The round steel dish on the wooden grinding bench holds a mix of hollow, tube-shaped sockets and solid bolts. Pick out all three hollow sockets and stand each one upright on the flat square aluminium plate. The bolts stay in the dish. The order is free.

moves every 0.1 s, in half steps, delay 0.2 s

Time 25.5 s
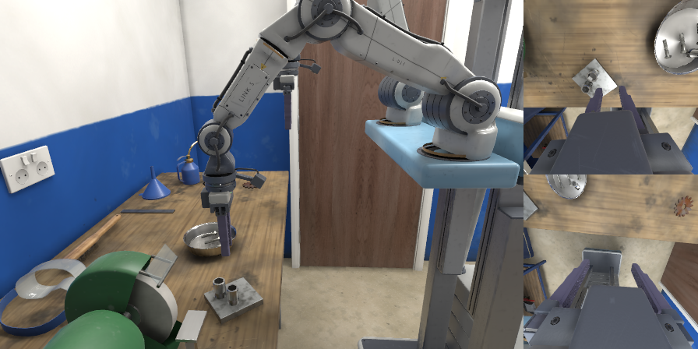C519 R521544483500600500510500599080e584445494 L478596401500600500498500600031e530480402

L476500631501454502500
L476500631500454500500
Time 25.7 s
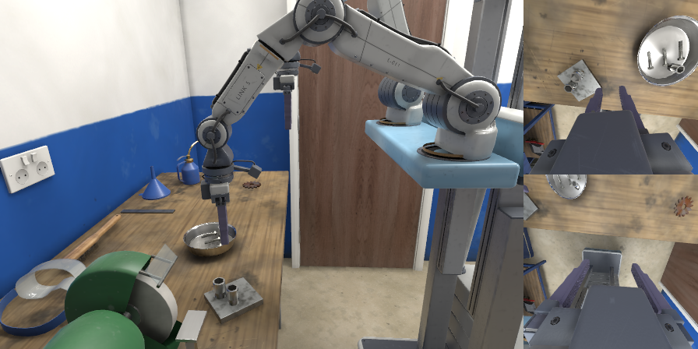C519 R521544483500600500510500599080e584445494 L476595412500600500485500599031e529481408

L475504629500454500500
L478508625502456499500
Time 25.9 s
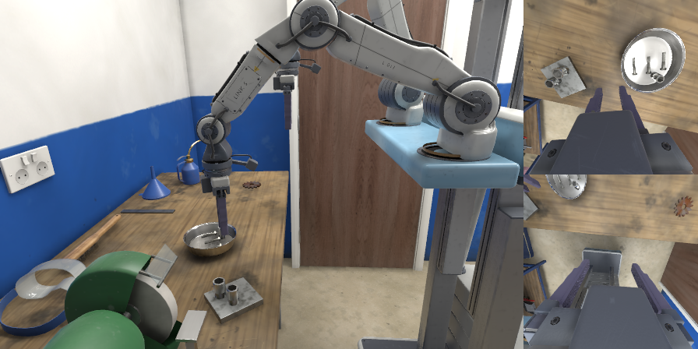C519 R521544483500600500510500599080e584445494 L474595423500600500472500596031e529483414

L479514613503462501500
L483522596501468502500
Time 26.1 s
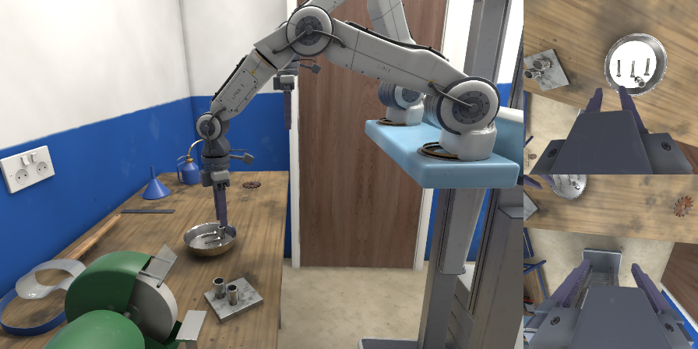C519 R521544483500600500510500599080e584445494 L472596433500600499459501591031e528486420

L488528567
L492532540
